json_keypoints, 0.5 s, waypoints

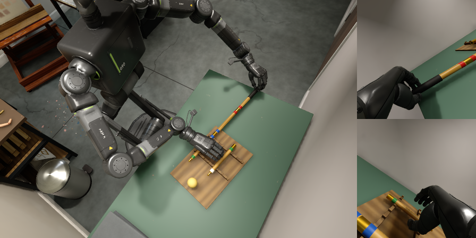R 524 -131 861, 53 -3 -84, 83 -14 53, 49, tips 15 15 124, 20 79 125, 4 79 125, -13 79 121, -28 81 109. L 601 306 818, 36 -40 -84, -79 35 -50, 14, tips 13 -33 123, 22 -64 127, 3 -62 126, -11 -47 117, -28 -55 110. Base. Camera 607 -461 1860, -28 37 -89, 90 42 -11
{"right": {"points": [460.3, -127.5, 961.9, 495.5, -126.2, 842.1, 553.3, -135.8, 879.0], "thumb": [15.0, 14.5, 123.9], "index": [20.5, 78.5, 125.3], "middle": [3.6, 79.0, 125.2], "ring": [-13.0, 79.3, 121.3], "little": [-28.0, 80.8, 109.4]}, "left": {"points": [558.3, 354.1, 919.2, 587.3, 312.0, 809.3, 614.5, 299.9, 826.5], "thumb": [12.8, -33.4, 123.5], "index": [22.0, -63.7, 127.3], "middle": [3.3, -61.9, 126.3], "ring": [-10.8, -46.8, 116.9], "little": [-27.8, -55.0, 109.6]}, "base": [0.0, 0.0, 0.000]}

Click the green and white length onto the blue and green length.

{"right": {"points": [471.5, -132.0, 957.6, 507.8, -130.8, 838.1, 565.4, -140.5, 875.7], "thumb": [14.7, 14.0, 124.2], "index": [20.7, 78.9, 125.3], "ring": [-13.0, 79.4, 121.3], "little": [-27.9, 81.0, 109.4]}, "left": {"points": [557.9, 353.8, 919.7, 592.8, 309.2, 813.4, 608.6, 302.1, 823.5], "thumb": [18.1, -58.6, 113.0], "index": [20.8, -50.9, 123.6], "middle": [4.1, -50.9, 121.5], "ring": [-10.4, -46.1, 116.6], "little": [-27.7, -54.9, 109.6]}, "base": [0.1, 0.0, 0.000]}
